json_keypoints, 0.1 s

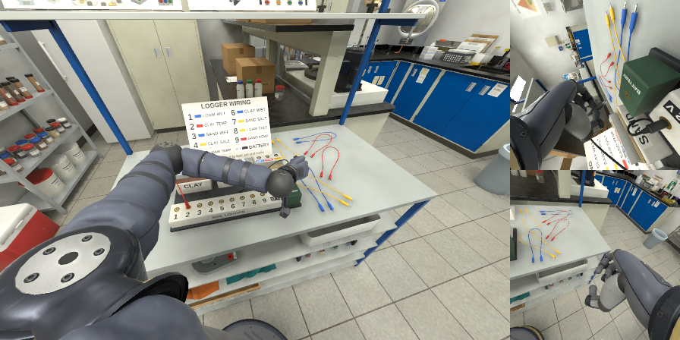R 499 -300 300, 0 35 -94, 100 0 0, 15, tips 17 26 106, 17 68 108, 6 44 74, -9 40 66, -22 39 60. L 606 183 142, 64 61 -47, -69 73 1, 0, tips 20 -35 106, 19 -55 107, 6 -45 63, -10 -43 56, -22 -42 51. Base. Head 31 42. Camera 122 43 571, 64 38 -67, 52 -86 0
{"right": {"points": [499.7, -341.7, 412.8, 481.9, -300.2, 300.2, 516.7, -300.1, 300.1], "thumb": [17.5, 26.1, 106.5], "index": [17.2, 68.1, 107.6], "middle": [6.4, 43.6, 74.4], "ring": [-9.5, 39.8, 65.7], "little": [-21.5, 39.2, 59.8]}, "left": {"points": [529.5, 110.0, 198.6, 599.0, 190.4, 142.0, 612.8, 175.9, 141.8], "thumb": [20.2, -35.3, 106.4], "index": [18.7, -55.2, 107.3], "middle": [6.3, -44.6, 62.8], "ring": [-10.0, -43.1, 56.1], "little": [-22.0, -41.5, 50.6]}, "base": [0.0, 0.0, 0.000], "head": [0.542, 0.734]}

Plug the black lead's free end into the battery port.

{"right": {"points": [499.9, -341.6, 412.7, 481.9, -300.2, 300.1, 517.1, -300.1, 300.0], "thumb": [17.4, 26.2, 106.5], "index": [17.5, 67.7, 107.5], "middle": [6.7, 43.7, 74.2], "ring": [-9.5, 40.5, 65.4], "little": [-21.4, 39.3, 59.9]}, "left": {"points": [528.5, 108.1, 185.1, 599.9, 191.0, 134.9, 613.6, 176.4, 134.3], "thumb": [21.8, -52.0, 98.3], "index": [22.8, -37.8, 94.1], "middle": [6.3, -44.7, 63.2], "ring": [-10.2, -42.5, 55.9], "little": [-21.6, -41.6, 51.0]}}
